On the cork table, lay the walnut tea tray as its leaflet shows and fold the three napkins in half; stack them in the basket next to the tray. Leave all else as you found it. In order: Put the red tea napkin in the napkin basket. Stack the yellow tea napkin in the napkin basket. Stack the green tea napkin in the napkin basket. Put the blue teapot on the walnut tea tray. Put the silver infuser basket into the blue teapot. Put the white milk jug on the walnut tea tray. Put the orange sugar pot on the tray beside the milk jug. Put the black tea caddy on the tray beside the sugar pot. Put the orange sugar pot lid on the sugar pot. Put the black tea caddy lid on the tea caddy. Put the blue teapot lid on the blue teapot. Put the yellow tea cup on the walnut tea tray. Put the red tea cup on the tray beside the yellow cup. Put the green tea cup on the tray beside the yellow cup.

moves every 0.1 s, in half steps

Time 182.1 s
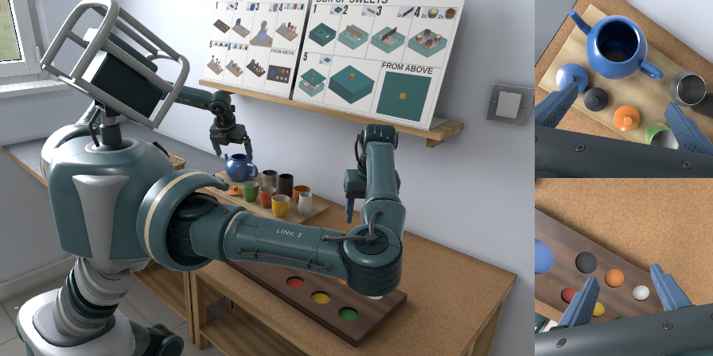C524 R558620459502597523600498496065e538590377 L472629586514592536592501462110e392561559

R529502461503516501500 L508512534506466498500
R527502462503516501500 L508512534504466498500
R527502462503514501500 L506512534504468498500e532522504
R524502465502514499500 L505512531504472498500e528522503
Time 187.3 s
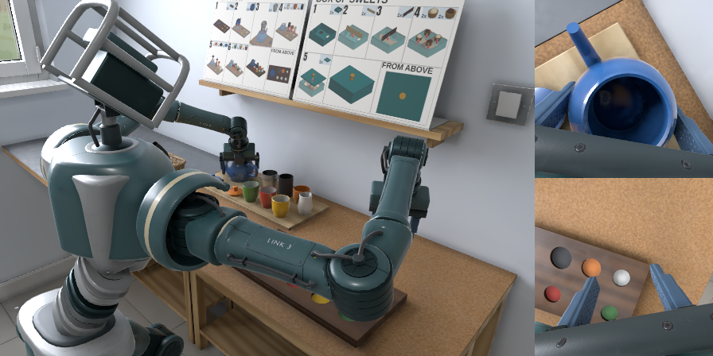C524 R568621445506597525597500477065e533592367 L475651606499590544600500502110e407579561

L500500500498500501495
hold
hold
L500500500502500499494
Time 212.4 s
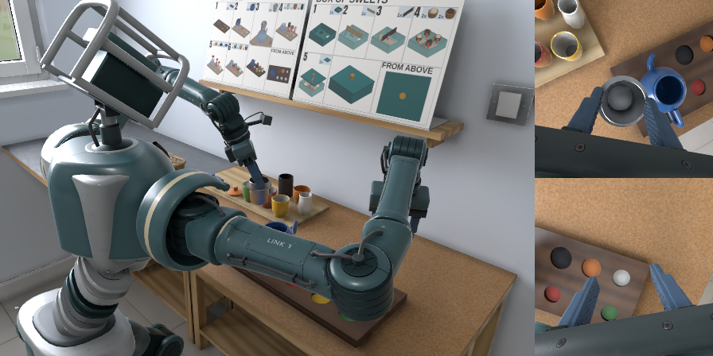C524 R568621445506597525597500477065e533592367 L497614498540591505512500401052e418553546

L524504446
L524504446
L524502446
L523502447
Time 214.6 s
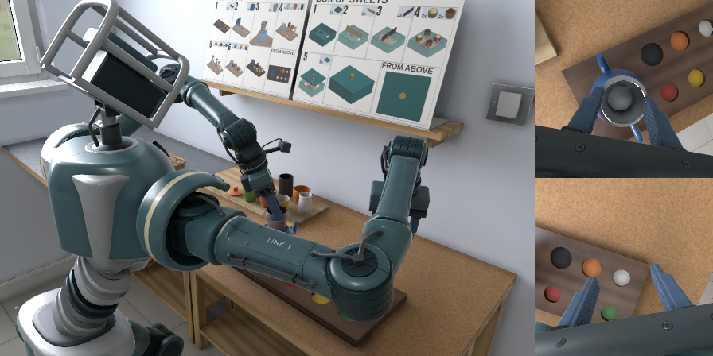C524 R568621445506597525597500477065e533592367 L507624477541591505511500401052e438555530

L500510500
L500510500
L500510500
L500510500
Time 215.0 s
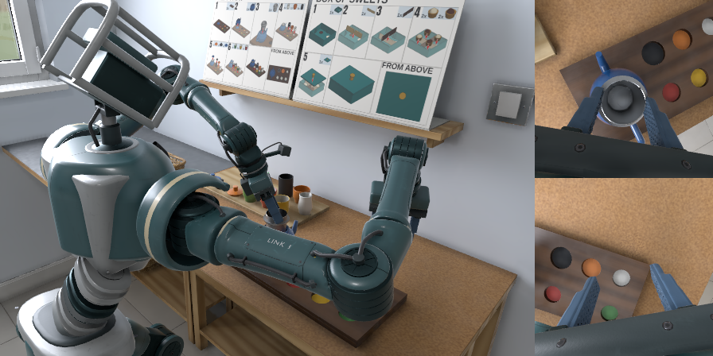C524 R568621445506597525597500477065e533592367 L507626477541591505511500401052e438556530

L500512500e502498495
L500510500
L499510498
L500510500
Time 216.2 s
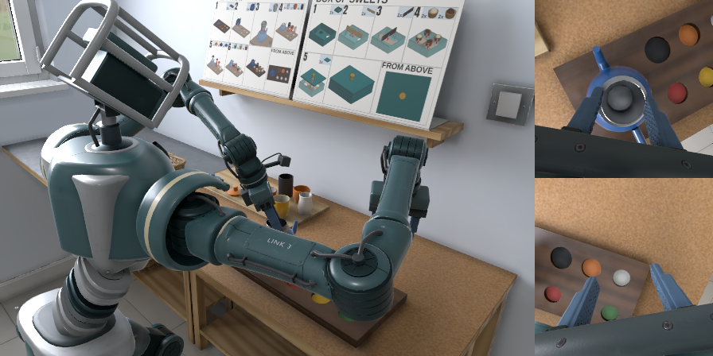C524 R568621445506597525597500477065e533592367 L507633477541591505511500401052e440558529

hold
hold
hold
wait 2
L500500500500500500510
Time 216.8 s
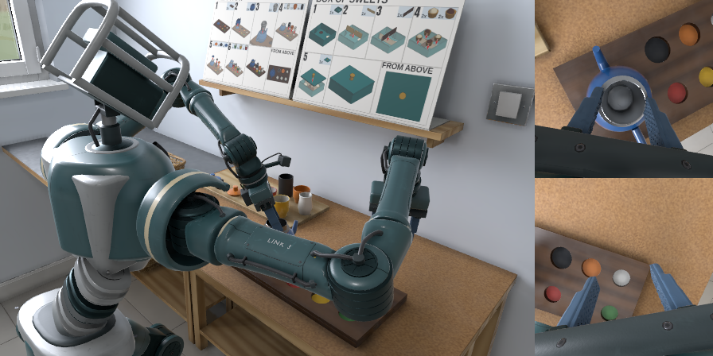C524 R568621445506597525597500477065e533592367 L507633477541591505511500401052e440558529

L500500500500500500509
hold
hold
L500500500500500500511
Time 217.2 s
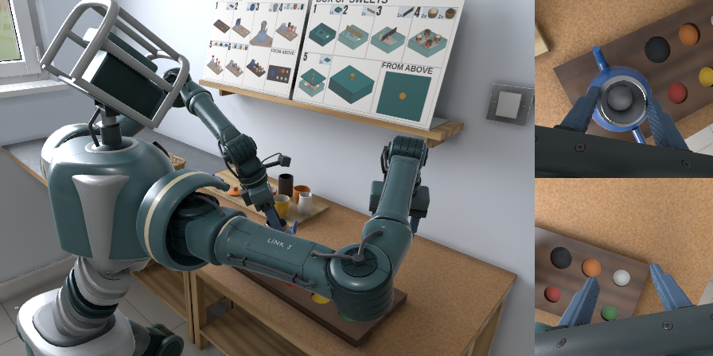C524 R568621445506597525597500477065e533592367 L507633477541591505511500401061e440558529

hold
hold
hold
L500500500500500500505
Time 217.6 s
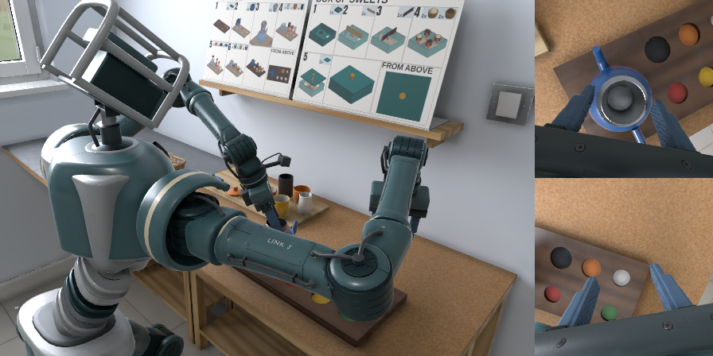C524 R568621445506597525597500477065e533592367 L507633477541591505511500401072e440558529

hold
hold
hold
L498496501
L496490500
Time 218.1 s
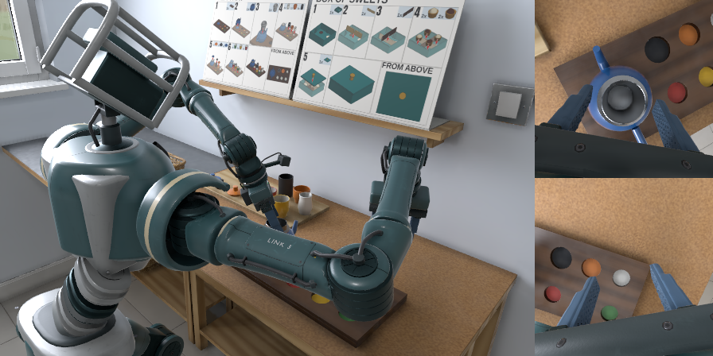C524 R568621445506597525597500477065e533592367 L507632477541591505511500401077e440557529

L493484499
L491480500
L489476500
L488474498501500502500
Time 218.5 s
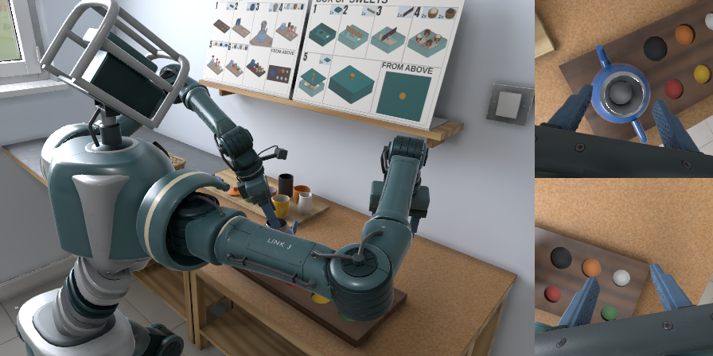C524 R568621445506597525597500477065e533592367 L505627477541591505511500401077e438555530

L488474498
L490476498
L491484500
L496490500
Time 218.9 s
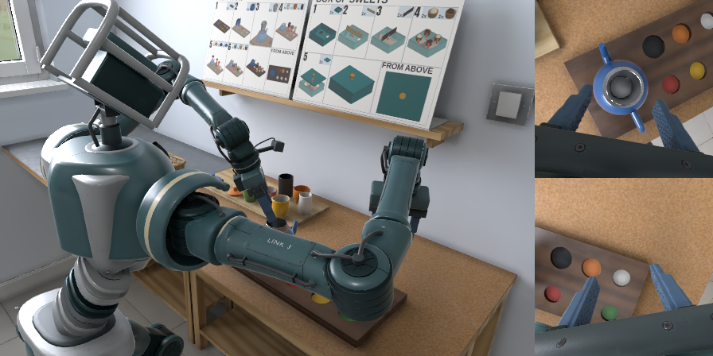C524 R568621445506597525597500477065e533592367 L503623476540591505511501401077e436553530

L498494501
L500498500
hold
hold
L493498509
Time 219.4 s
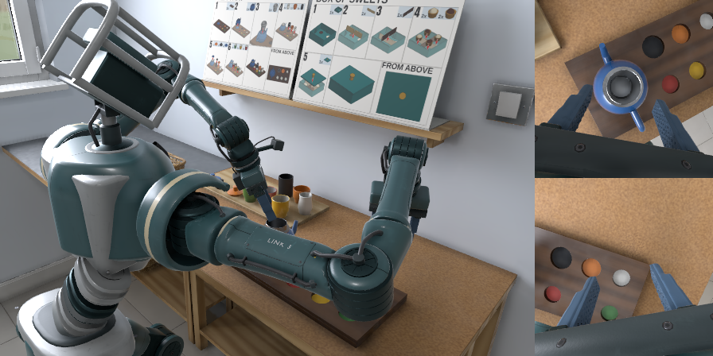C524 R568621445506597525597500477065e533592367 L503622476540591505511501401077e435553530

L484492522
L472488536
L465484546
L457480556
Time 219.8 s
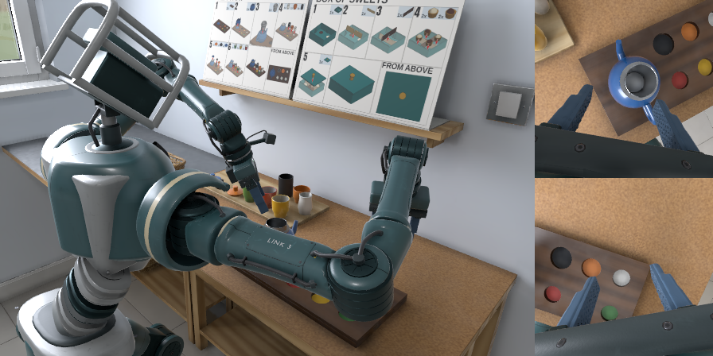C524 R568621445506597525597500477065e533592367 L497620484540591505511500401077e428552537

R499500503 L453480562
R498500510 L451484567500496500500e428496544
R496502521 L454490570500490500500e428498540
R494502535 L456496574501486502500e432506538
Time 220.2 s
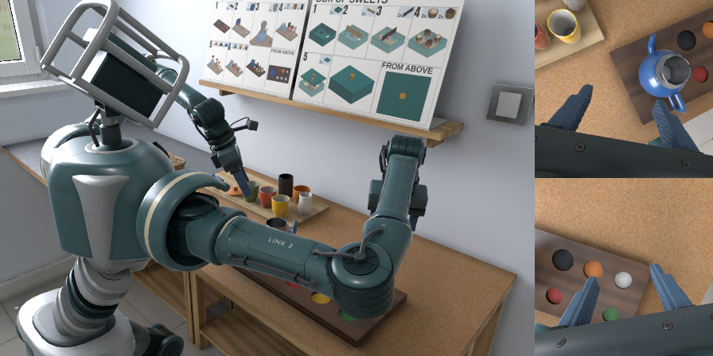C524 R568621448506597525597500477065e534592369 L486616498540591506515500401077e412551547

R491504550 L456502576501484502497e432510534
R489504561 L456504576499482503500e430512530
R487504566 L457504577499482503500e431516528
R486504569 L459504577501482502500e432518525
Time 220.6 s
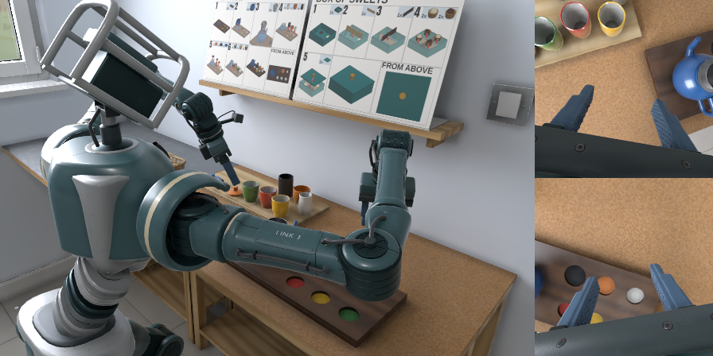C524 R565622460506597525597500477065e539591378 L476617515538592510527499404074e397554554

R487504571 L458504575501482502500e431520521
R487504571 L456502576500482500500e428522516
R486504569 L456502576500482500497e429524513
R484504568 L456504576501482502500e434524509
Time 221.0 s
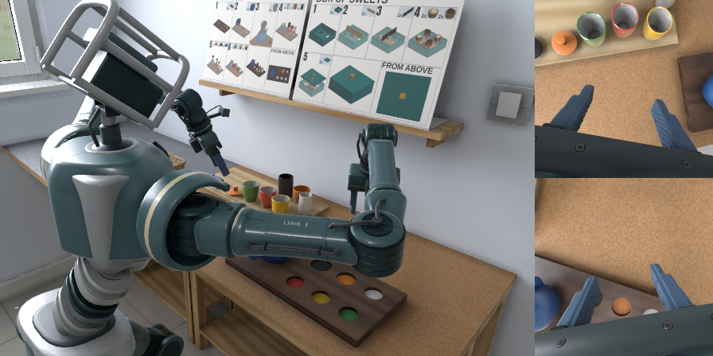C524 R562623476506597525597500477065e543590391 L466618531536592515540499408071e381559558

R479506568502504499500 L457504577499482503500
R474508566502510499500 L457502577499482503500
R468508562502514499500 L458502575501482502500
R465508559502518499500 L461504567501484502500
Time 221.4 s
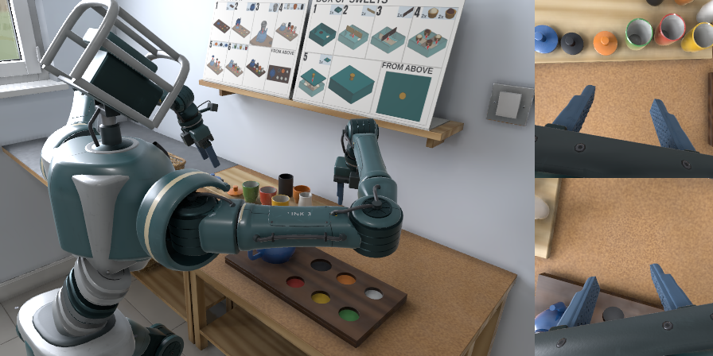C524 R556625491508596525596500471065e546589403 L457618548533593519552499415071e367566559

R462510558502518499500 L466504558501486502497
R462510558502518499500 L475502543500488500500
R462510558502518499500 L482500529500492500500e481504495
R465510559502518499500 L491500515
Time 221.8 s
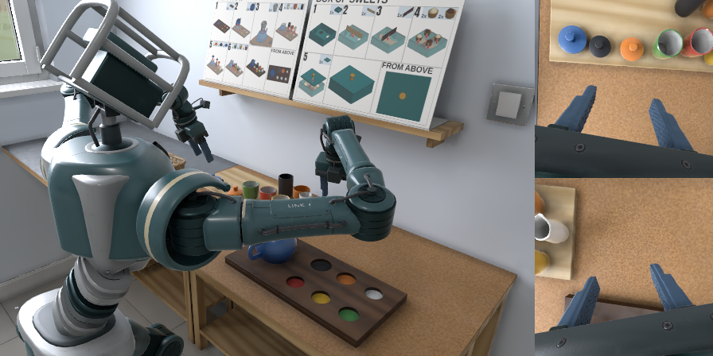C524 R547627503512596525590500457065e546589416 L450619558530593522559499420068e360570558

R465510559504518498500
R462510558504518498500
R462508558502518499500
R462510558502518499500 L500500500
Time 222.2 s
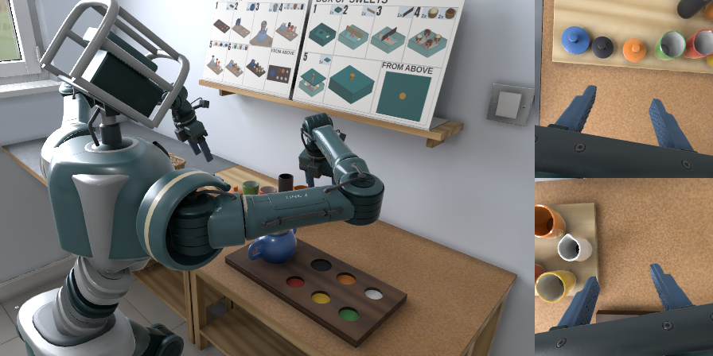C524 R539629516516596524583500445065e544589430 L450619558530593522560500420068e359570558

R462510558502516499500
R466516556502514499500
R469522555502512499500
R477530547
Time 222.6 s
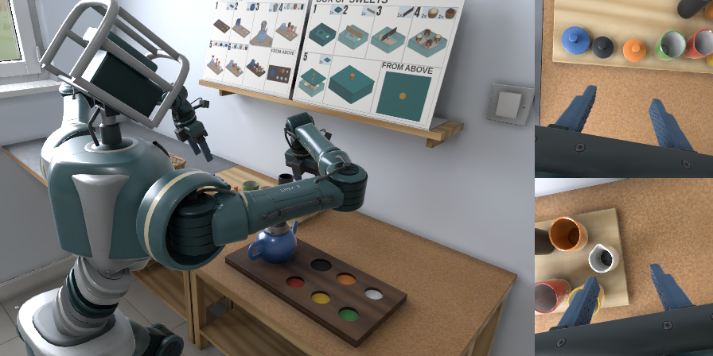C524 R531633529520595523577500436065e539590443 L450619558530593522560500420068e359570558

R484532538
R488526527
R491518519
R496510511
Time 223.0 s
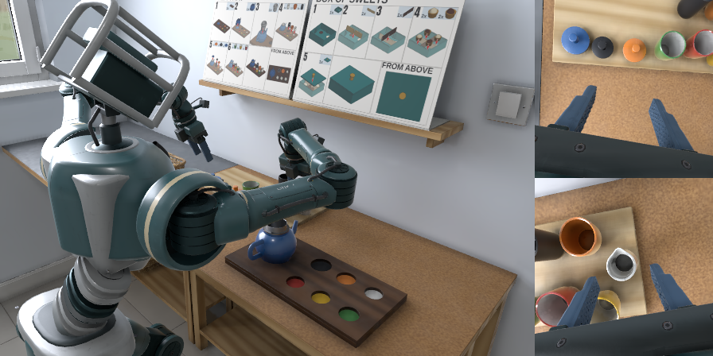C524 R528639535520595523576500435065e536592449 L450619558530593522560500420068e359570558

hold
hold
hold
R502502499500502500500
R502504499
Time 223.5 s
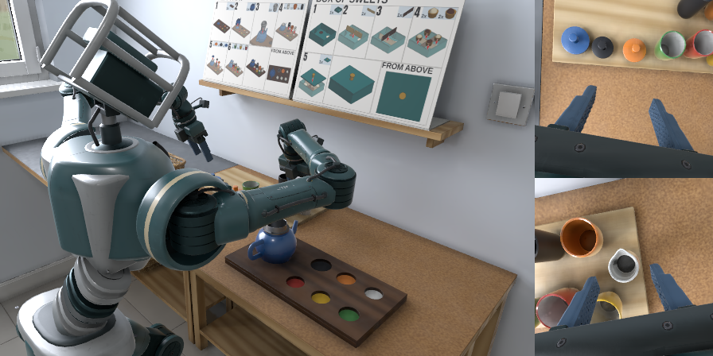C524 R528639536520595524576500435065e535592450 L450619558530593522560500420068e359570558

R501508502
R502510504
R501512502e499498503
R503512501
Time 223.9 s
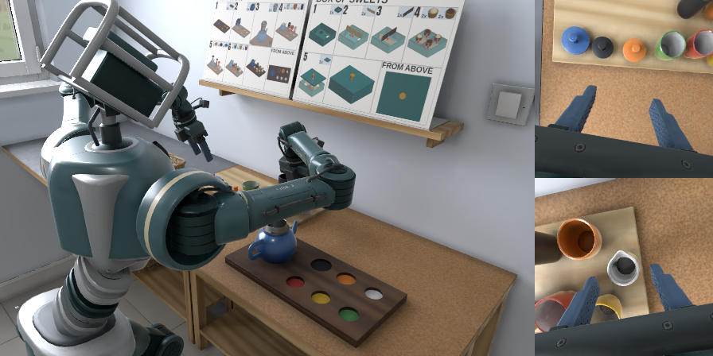C524 R528641536520595523576500435065e535593450 L450619559530593522560500420068e359569558

R503510501
R503512501
R502510504
R502510504500500500497
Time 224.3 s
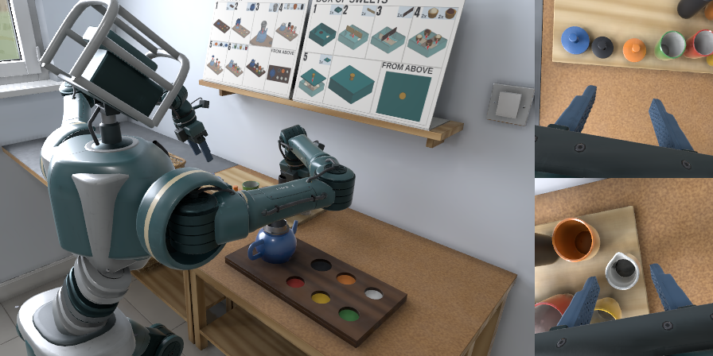C524 R528644536520595523576500435065e535594450 L450619558530593522560500420068e359569558

R501510502
R501510502
R503510501
R503512503
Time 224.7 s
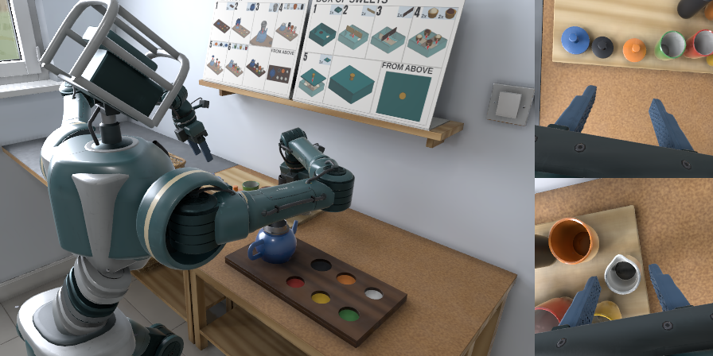C524 R529646537520595523576500435062e535595451 L450619558530593522560500420068e359569558

R503512503
R501510502
R501510502
R502510504
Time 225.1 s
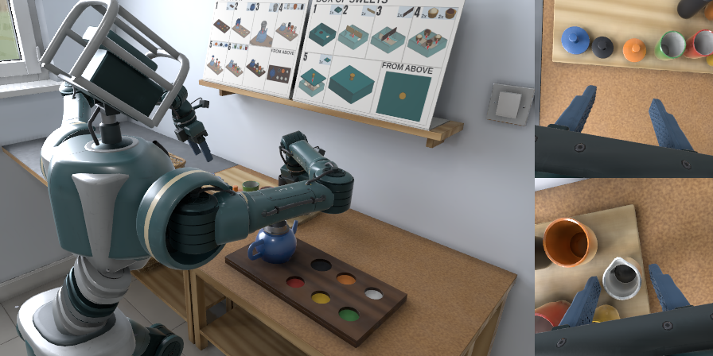C524 R529649538520595523576500435062e535596451 L450619558530593522560500420068e359569558

R503510503
R503510501
R501512502
R501512502
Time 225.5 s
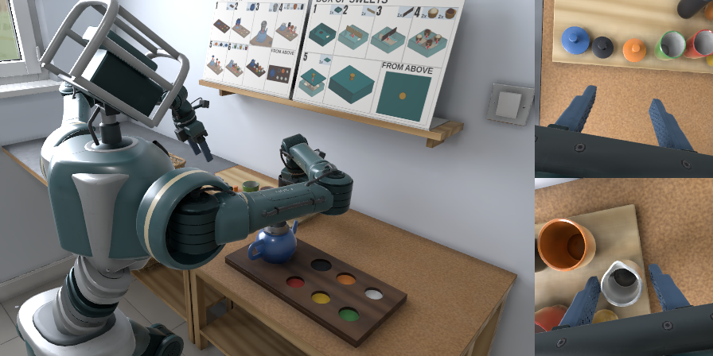C524 R530651538520595523576500435062e534597451 L450619558530593522560500420068e359569558

R501510502
R503506501
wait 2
R500500500
hold
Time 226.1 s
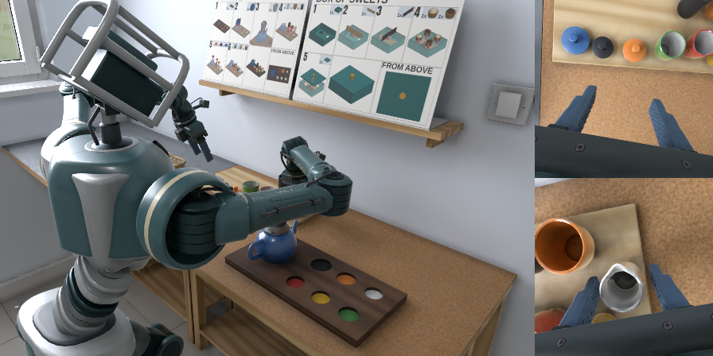C524 R530652538520595523576500435062e534598451 L450619558530593522560500420068e359569558

R500500500500500500491
hold
hold
hold
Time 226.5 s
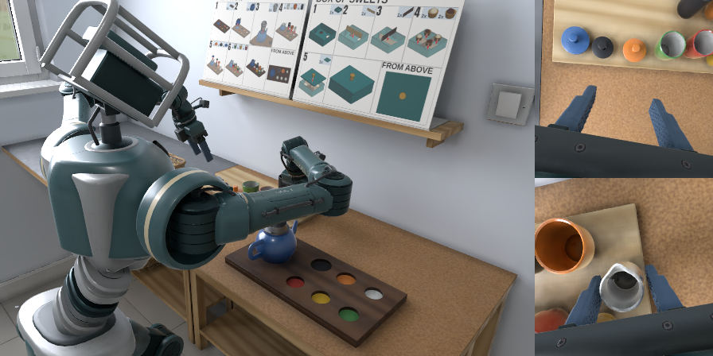C524 R530652538520595523576500435053e534598451 L450619558530593522560500420068e359569558

R500500500500500500490
hold
hold
hold
R500500500500500500490
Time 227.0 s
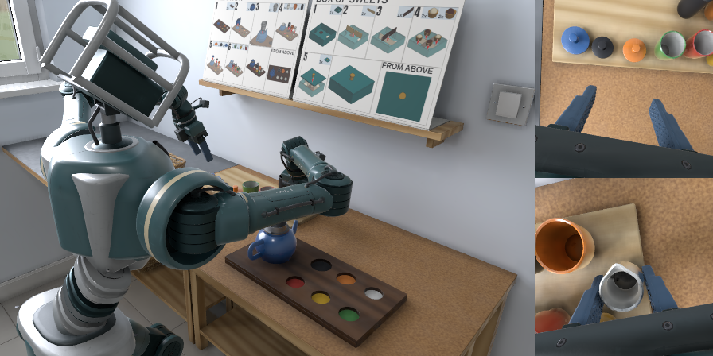C524 R530652538520595523576500435047e534598451 L450619558530593522560500420068e359569558

R500500500500500500490
R500500500500500500490
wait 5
R500498500
R500494500
R500488500
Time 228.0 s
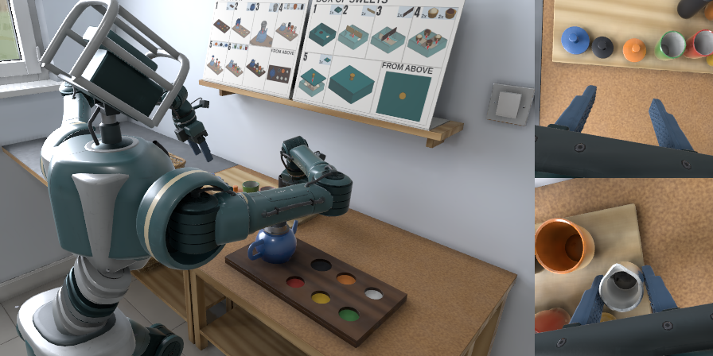C524 R530652538520595523576500435046e534598451 L450619558530593522560500420068e359569558

R502486499
R501486497
R501484497
R500486500
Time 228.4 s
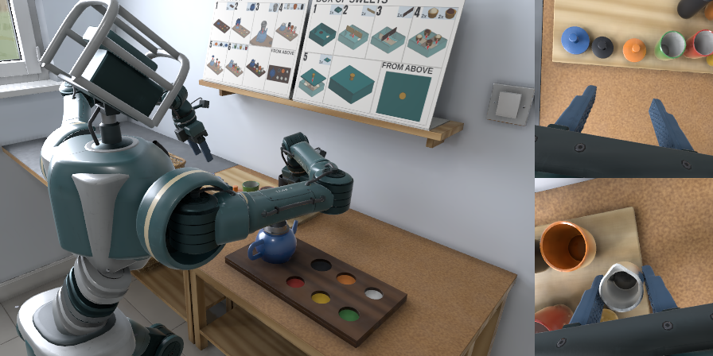C524 R530649538520595523576500435046e535596451 L450619558530593522560500420068e359569558

R500492500
hold
hold
R506496493
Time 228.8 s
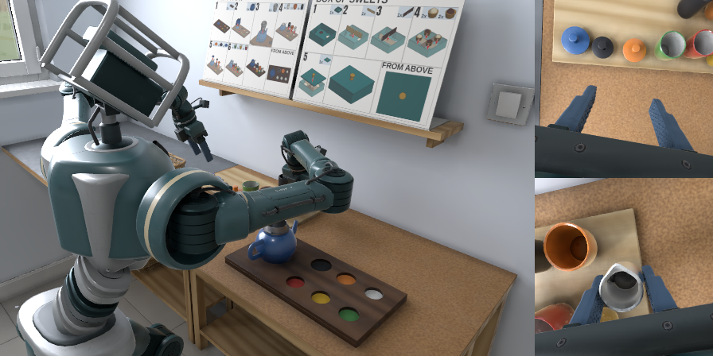C524 R530648538520595523576500435046e535596451 L450619558530593522560500420068e359569558

R510492483
R517486473
R523482464
R528480455499500498500
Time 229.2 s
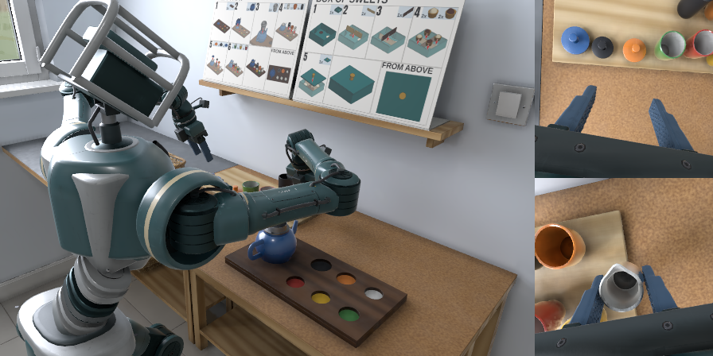C524 R534645532520595524576500435046e538595445 L450619559530593522560500420068e359569558

R531480450
R531484445500500500500
R530490443
R527494442
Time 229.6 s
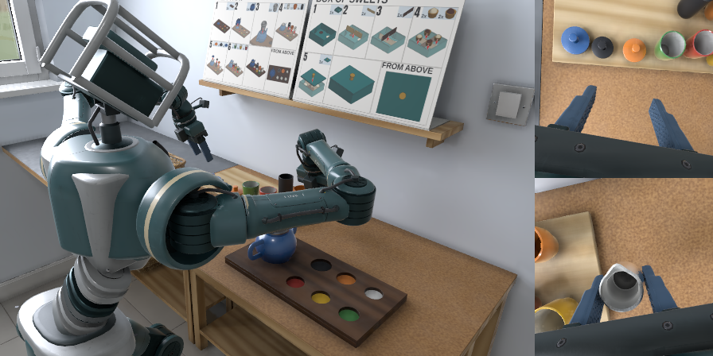C524 R541642521521595524576500435046e543593433 L450619558530593522560500420068e359569558

R527496441
R527498441
R527498441500498500500
R527496441
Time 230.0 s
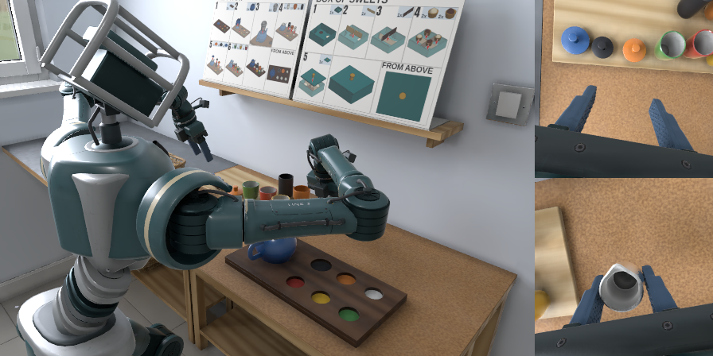C524 R547641507521595524576500435046e546594419 L450619558530593522560499420068e359569558

R528496440
R528498440
R527498441
R527498441
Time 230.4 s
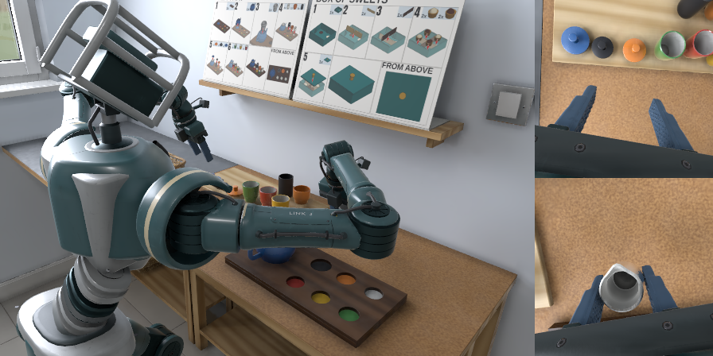C524 R553640496520595524576500435046e546594405 L450619558530593522560499420068e359569558

R527498441
R527498441
R527496441
R527496441
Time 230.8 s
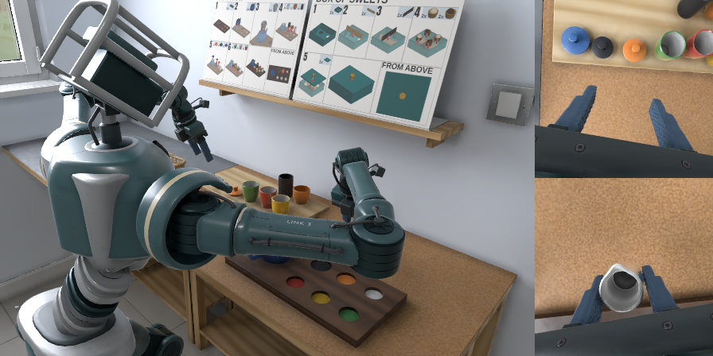C524 R559640482520595524576500436046e544594392 L450619558530593522560500420068e359569558

R525498441
R515500439
R506502439
R501506436
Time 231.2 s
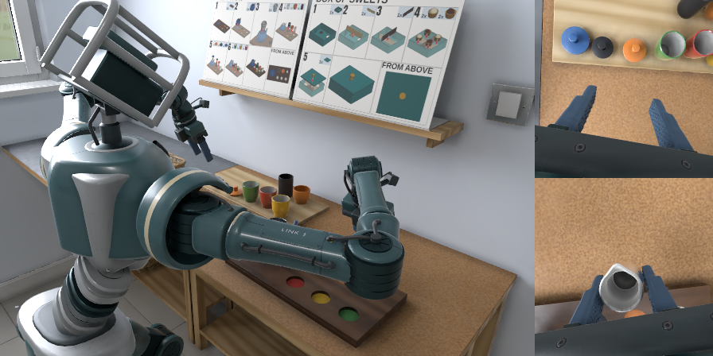C524 R563640467520595524576500436046e540594380 L450619558530593522560500420068e359569558

R496508434
R494506435
R494506435
R494508437
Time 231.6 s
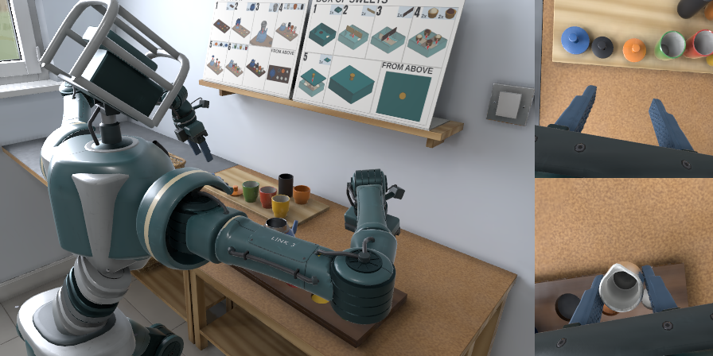C524 R563641453520595524576500435046e532594366 L450619558530593522560500420068e359569558

R495510439
R495516448e465502459
R494522461e474504470
R496522476e483502481
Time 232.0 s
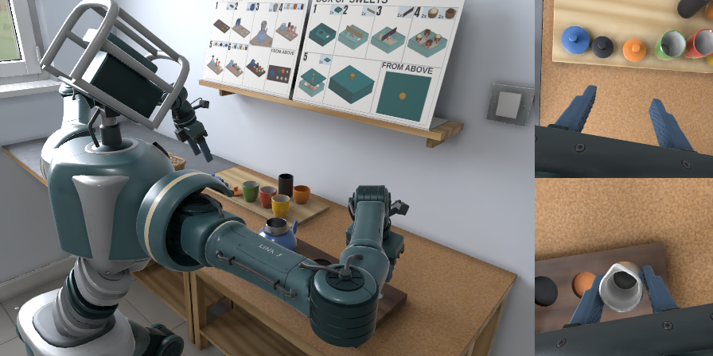C524 R562645441520595524576500435046e525594357 L450619558530593522560500420068e359570558

R496518486e491498489
R497512493e498500494
hold
hold
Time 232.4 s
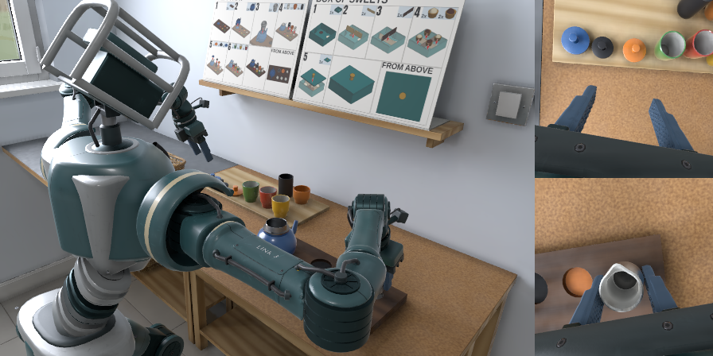C524 R561647439520595524576500435046e523593355 L450619558530593522560500420068e359570558

hold
hold
R502504499
R502506499
R502506499498498501500
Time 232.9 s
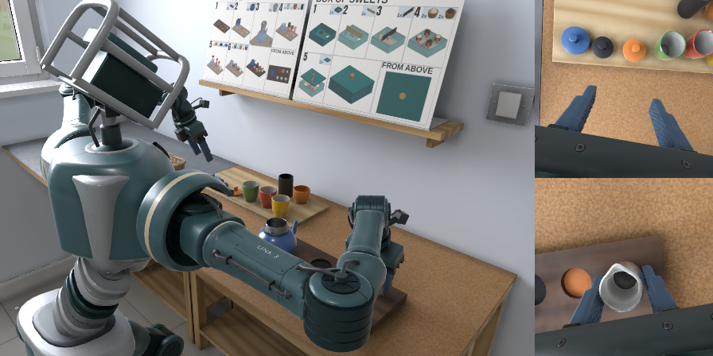C524 R561648439520595524577500436046e523593355 L450619558530593522560500420068e359570558

R502506499
R500508500500500500500
R500506500
R500506500
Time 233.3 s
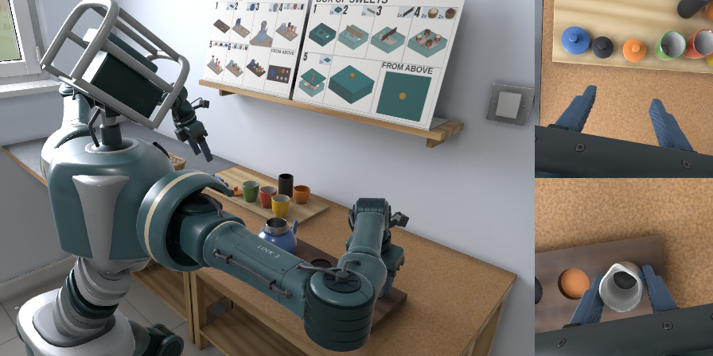C524 R561650439520595524577500436046e523593356 L450619558530593522560500420068e359570558

R500506500
R500506500
R500508500
R500508500
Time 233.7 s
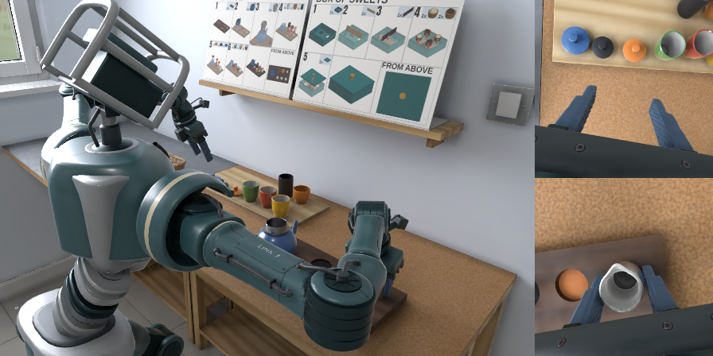C524 R561651439520595524577500436046e523594356 L450619559530593522560500420068e359570558

R500506500
R500508500
R500500500
hold
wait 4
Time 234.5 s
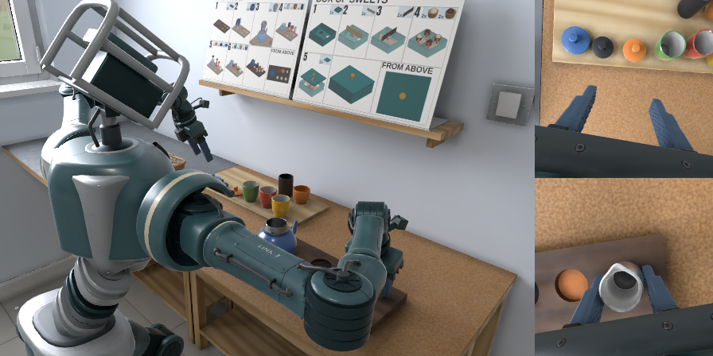C524 R561652439520595524577500436046e523594356 L450619558530593522560500420068e359570558

R500500500500500500510
R500500500500500500508
hold
hold
R500500500500500500512
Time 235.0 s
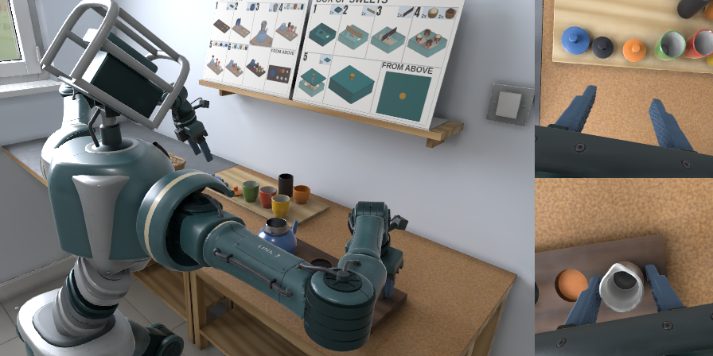C524 R561652439520595524577500436054e523594356 L450619558530593522560500420068e359570558

hold
hold
hold
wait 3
R499498498
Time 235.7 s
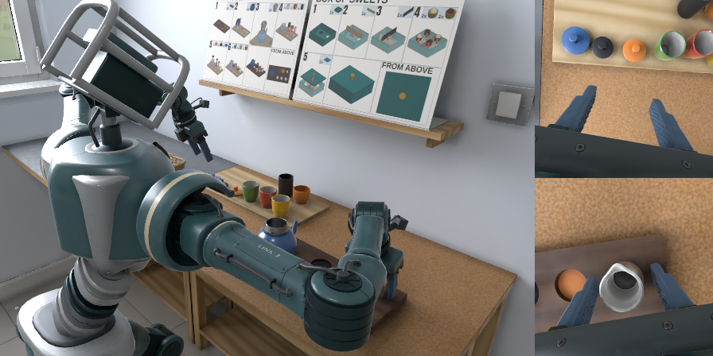C524 R561652439520595524577500436066e523594356 L450619558530593522560500420068e359570558

R499492498
R498484496
R495480493
R492474492
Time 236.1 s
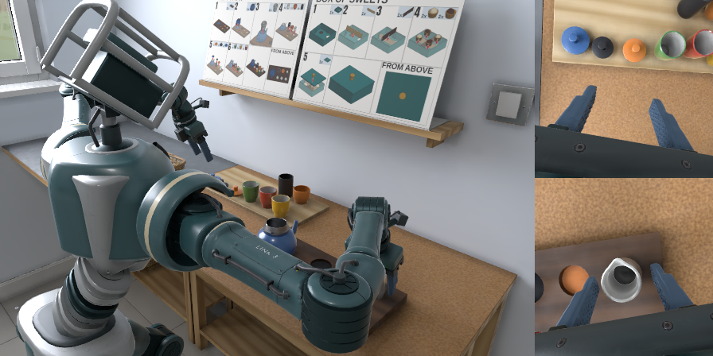C524 R561649438520595524577500436066e522593355 L450619558530593522560500420068e359570558

R492470492
R492468492
R494468492
R494470492
